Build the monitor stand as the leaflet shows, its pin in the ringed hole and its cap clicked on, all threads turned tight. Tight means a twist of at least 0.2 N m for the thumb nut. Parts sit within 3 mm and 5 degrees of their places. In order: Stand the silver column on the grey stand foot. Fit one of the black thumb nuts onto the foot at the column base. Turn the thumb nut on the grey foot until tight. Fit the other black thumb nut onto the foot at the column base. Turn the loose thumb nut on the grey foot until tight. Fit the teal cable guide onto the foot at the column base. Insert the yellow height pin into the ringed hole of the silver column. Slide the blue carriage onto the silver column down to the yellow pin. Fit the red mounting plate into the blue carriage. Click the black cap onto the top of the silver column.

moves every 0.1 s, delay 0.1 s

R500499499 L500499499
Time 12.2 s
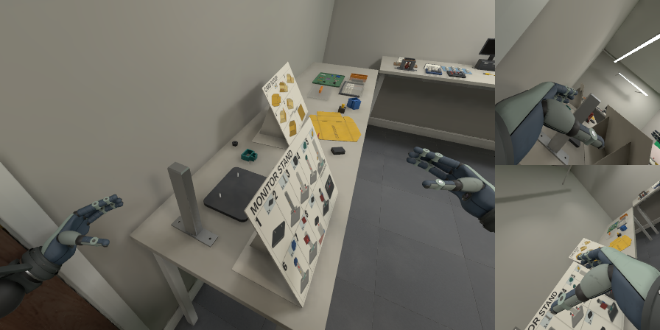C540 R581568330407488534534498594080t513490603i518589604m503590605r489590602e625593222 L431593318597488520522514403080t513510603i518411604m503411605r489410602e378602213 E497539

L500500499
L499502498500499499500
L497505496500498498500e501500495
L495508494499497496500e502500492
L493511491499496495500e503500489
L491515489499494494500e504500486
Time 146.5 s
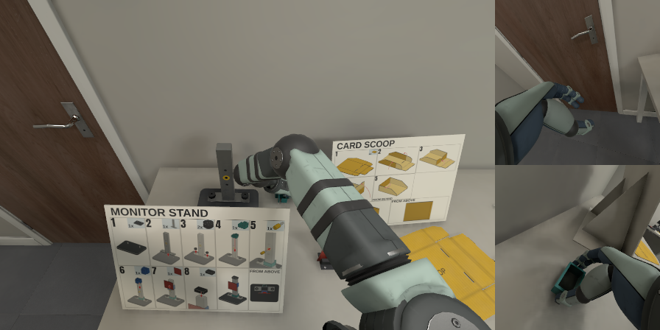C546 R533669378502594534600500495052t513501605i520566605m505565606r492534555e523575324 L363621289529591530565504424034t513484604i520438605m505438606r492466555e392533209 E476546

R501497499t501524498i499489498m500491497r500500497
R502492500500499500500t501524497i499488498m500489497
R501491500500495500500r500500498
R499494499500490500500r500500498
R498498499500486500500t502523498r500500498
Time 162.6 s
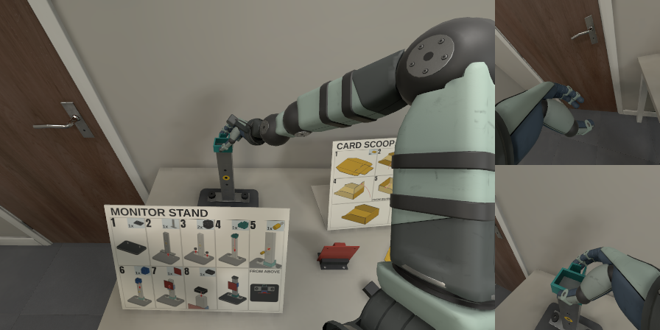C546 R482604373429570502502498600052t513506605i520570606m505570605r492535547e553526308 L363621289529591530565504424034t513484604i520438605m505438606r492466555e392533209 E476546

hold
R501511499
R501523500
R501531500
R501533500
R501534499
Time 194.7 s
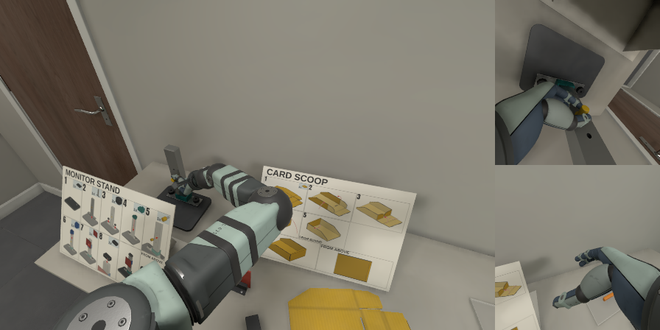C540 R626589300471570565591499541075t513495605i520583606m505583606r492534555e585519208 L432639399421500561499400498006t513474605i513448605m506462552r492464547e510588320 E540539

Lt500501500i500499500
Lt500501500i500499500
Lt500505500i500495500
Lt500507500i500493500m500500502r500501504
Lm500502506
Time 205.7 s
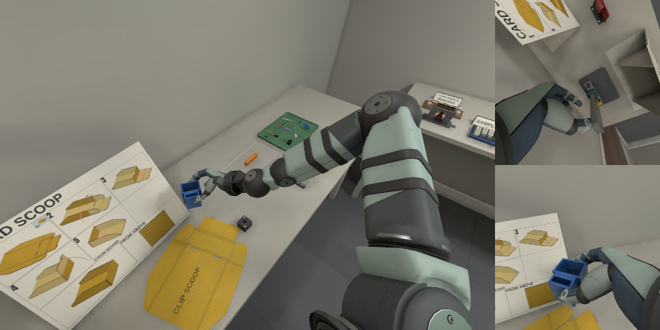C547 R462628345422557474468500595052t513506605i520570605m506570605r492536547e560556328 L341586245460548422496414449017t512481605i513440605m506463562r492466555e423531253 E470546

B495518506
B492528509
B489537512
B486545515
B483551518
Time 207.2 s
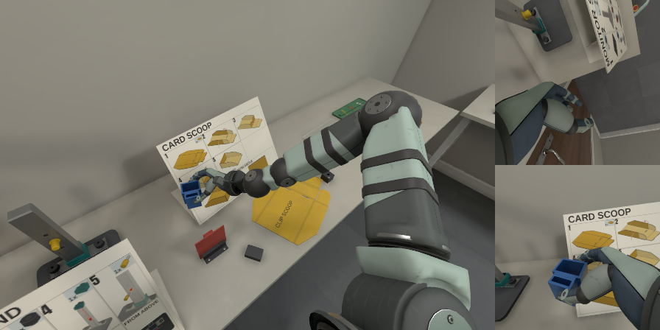C546 R462628345422557474468500595052t513506605i520570605m506570605r492536547e563556331 L341586245460549422496414448017t512481605i513440605m506463562r492466555e426531257 E470546

B488539513
B490531510
B493522507
B496513505
hold
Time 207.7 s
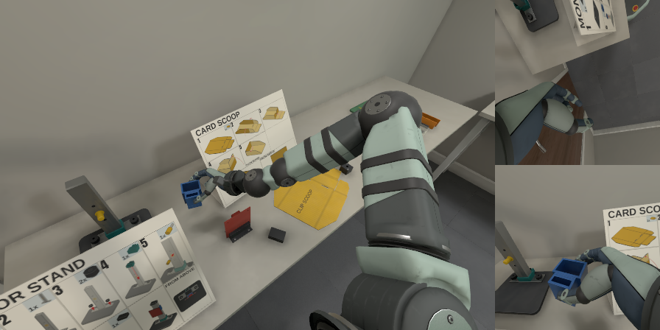C546 R462628345422557474469500595052t513506605i520570605m506570605r492536547e562556330 L341586246460549422496414448017t512481605i513440605m506463562r492466555e424531255 E470546

hold
hold
hold
hold
hold
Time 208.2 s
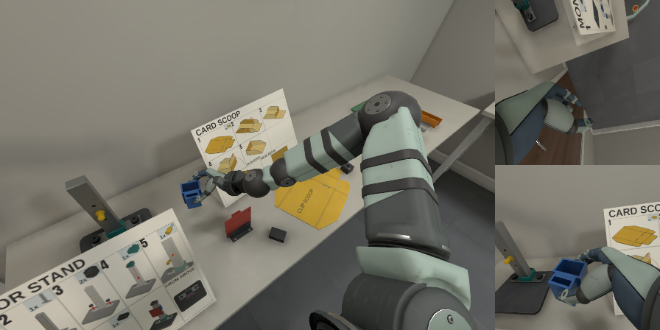C547 R462628345422557474468500595052t513506605i520570605m506570605r492536547e559556328 L341586245460548422496414449017t512481605i513440605m506463562r492466555e422531253 E470546

hold
hold
hold
E505498
E526493
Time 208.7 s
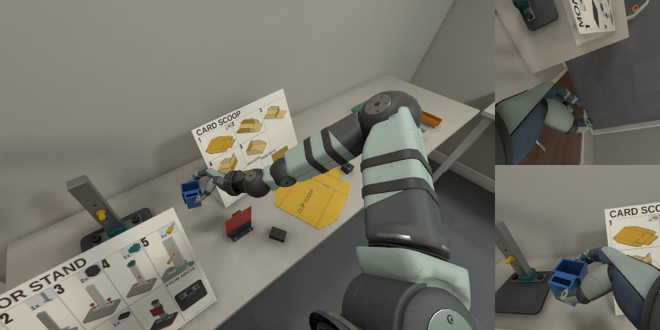C547 R462628345422557474469500595052t513506605i520570605m506570605r492536547e560556328 L341586245460548422496414449017t512481605i513440605m506463562r492466555e423531253 E470546

E558484
E590476
E611470
E615469
E600472
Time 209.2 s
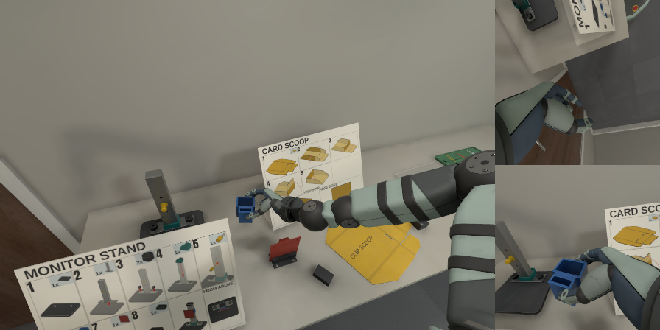C541 R508630350418557505506500600052t513506605i520570605m506570605r492536547e593558298 L359588302434548443477414454017t512481605i513440605m506463562r492466555e438533279 E492540

E569481
hold
hold
hold
hold
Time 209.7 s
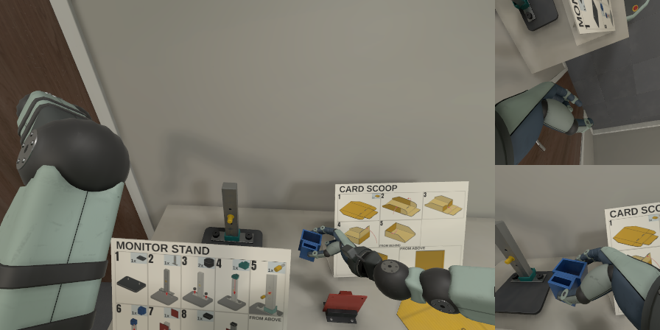C536 R544632342423557529535500594052t513506605i520570605m506570605r492536547e609560267 L387590340420548465465414463017t512481605i513440605m506463562r492466555e456535295 E509535

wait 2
R493491505500499500500
R485483513500498499500
R476475521501496498500
R470471526501494496500
R467468527500492496500
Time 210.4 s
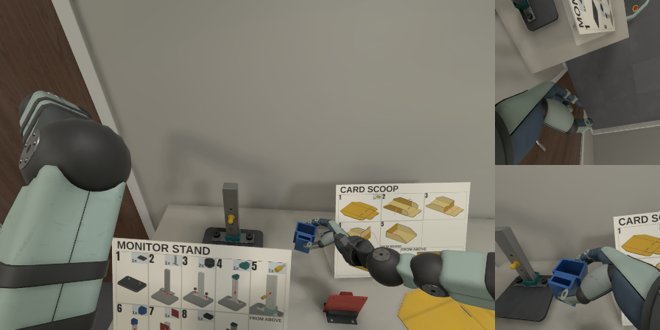C536 R538626347423558527533499595052t513506605i520570605m506570605r492536547e604555270 L388590341420548465465414463017t512481605i513440605m506463562r492466555e456535295 E509535

R466467527500491496500
R465467526501491496500
R464468525500492498500
R462470524500494500500
R460472522500495501500
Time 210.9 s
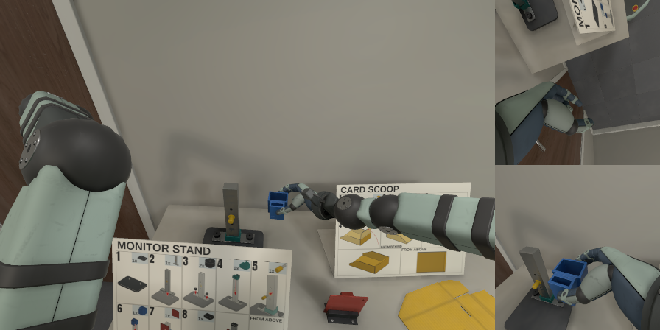C536 R520609361424563515517497598052t513506605i520570605m506570605r492536547e588546278 L388590341420548465464414463017t512481605i513440605m506463562r492466555e456535295 E509535

R457475519499496503500
R456477517499497504500
R456482516499497504500
R459487515499497503500
R470499510500497503500
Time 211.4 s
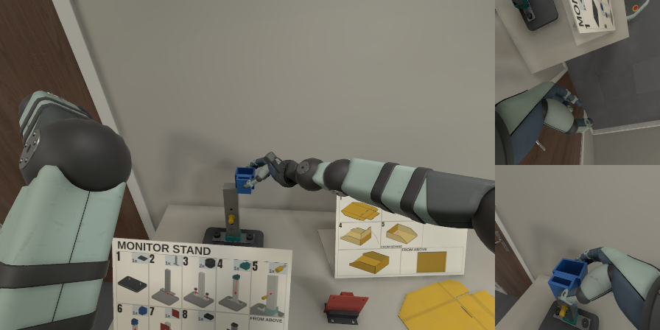C536 R497597372420560508510500600052t513506605i520570605m506570605r492536547e570546286 L388590341420548465464414463017t512481605i513440605m506463562r492466555e457535295 E509535

R483508505
R494507501500499501500
hold
hold
hold
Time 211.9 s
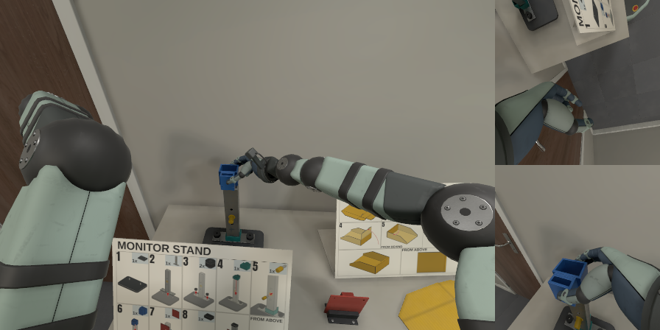C536 R487598375418558505506501600052t513506605i520570605m506570605r492536547e563551290 L388590341420548465464414463017t512481605i513440605m506463562r492466555e457535295 E509535

hold
hold
R502500498
hold
hold
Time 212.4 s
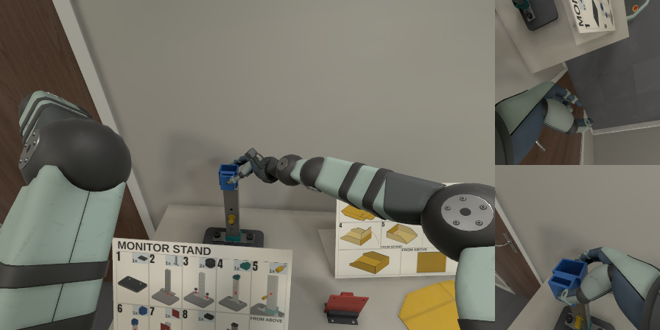C536 R487598375418558505506501600052t513506605i520570605m506570605r492536547e563551290 L388590341420549465464414463017t512481605i513440605m506463562r492466555e457535295 E509535

hold
R503502498501500500500
R503506498
R503507498
R502506499
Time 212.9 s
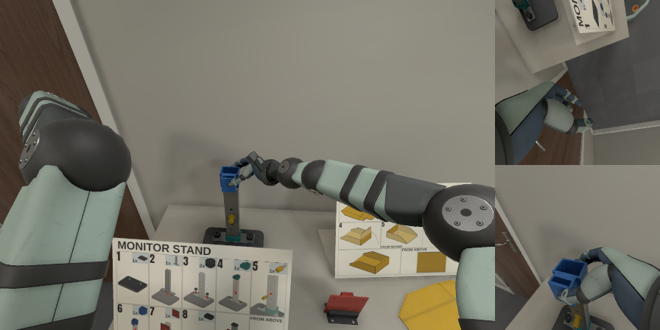C536 R488600375418558505506500600052t513506605i520570605m506570605r492536547e564552290 L388590341420549465464414463017t512481605i513440605m506463562r492466555e457535295 E509535

R501505499t503529495i499485499m498484497
R501505498
R501505498
R501504498
R501502498
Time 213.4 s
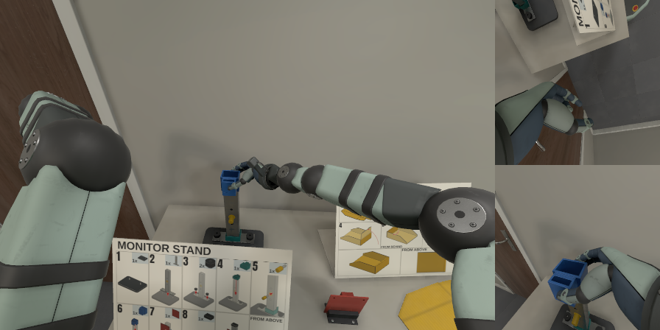C536 R488604375418558505506500600052t513506605i520570606m504570605r492536547e564553291 L388590341420549465464414463017t512481605i513440605m506463562r492466555e457535295 E509535

hold
hold
R501510498
R501521498501500500500
R501528499
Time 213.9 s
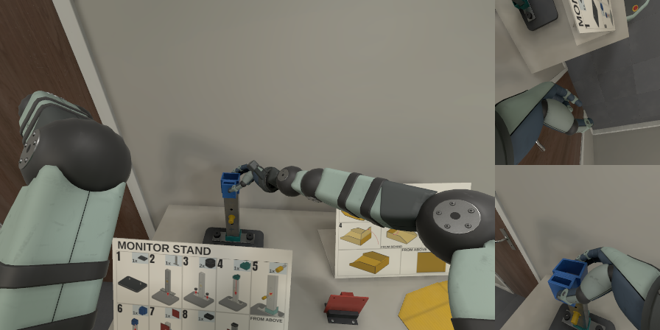C536 R488607375418558505506500600052t513506605i520570606m504570605r492536547e564555291 L388590341420549465464414463017t512481605i513440605m506463562r492466555e457535295 E509535

R501530499
R501532499501500501500t501529495m501485496
R501532499
R501529498501500500500
R501523499
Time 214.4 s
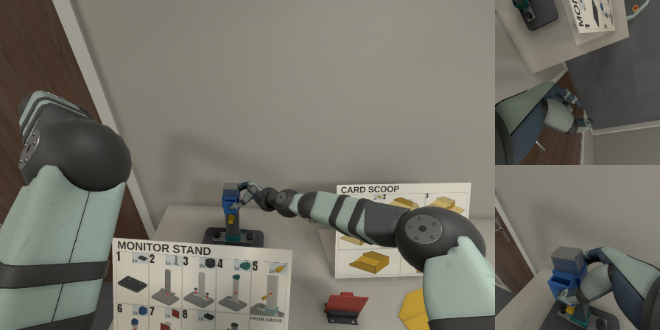C536 R488624375418557506506498600052t513505605i520570606m505570605r492536547e563565294 L388590341420549465464414463017t512481605i513440605m506463562r492466555e457535295 E509535

R501516498501500500500
R501510498
hold
hold
Rt500530494
